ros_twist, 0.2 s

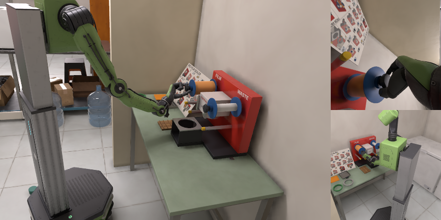R 624 -336 266, 79 -52 33, 35 82 46, 22, tips 15 21 125, 15 73 126, 6 44 74, -10 40 66. Base. Camera -342 -1272 775, 59 68 -44, 78 -62 8

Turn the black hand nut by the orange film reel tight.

twist: {linear: {x: 0.000, y: 0.000, z: 0.000}, angular: {x: 0.00, y: 0.00, z: 0.00}}
gripper: {position: 0.007}
thumb: {thumb_x: 0.005, thumb_y: 0.060, thumb_z: -0.014}
index: {index_x: 0.005, index_y: -0.059, index_z: -0.014}
middle: {middle_x: 0.001, middle_y: 0.000, middle_z: -0.009}
ring: {ring_x: 0.000, ring_y: 0.000, ring_z: 0.000}
cmd_vel: {linear: {x: 0.000, y: 0.000}, angular: {z: 0.00}}
